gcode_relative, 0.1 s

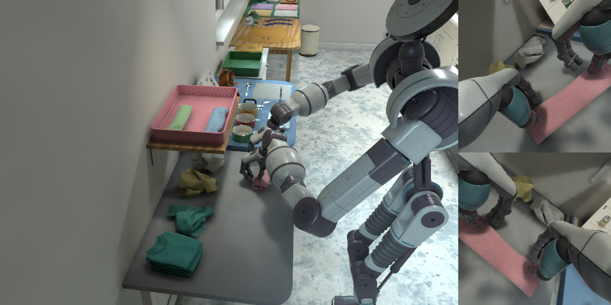R 555 -334 786, -12 0 -99, 99 9 -12, 20, tips 21 37 153, 30 78 155, 6 78 154. L 569 -171 782, -12 2 -99, -96 25 12, 20, tips 21 -38 153, 30 -78 154, 6 -78 154. Base. Camera 456 1285 1892, 13 -82 -56, -99 -15 -1

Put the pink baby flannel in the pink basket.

T1 G91 G1 X-1.1 Y-0.2 Z1.3 A-0.5 B-0.6 C0.0 S32.7
T1 M100 (thumb) 0.0 -3.0 0.0
T1 M100 (index) 0.0 4.0 0.0
T1 M100 (middle) 0.0 3.0 0.0
T2 G91 G1 X-0.3 Y0.0 Z2.3 A0.0 B0.0 C0.0 S32.9
T2 M100 (thumb) 0.0 3.0 0.0
T2 M100 (index) 0.0 -4.0 0.0
T2 M100 (middle) 0.0 -4.0 0.0
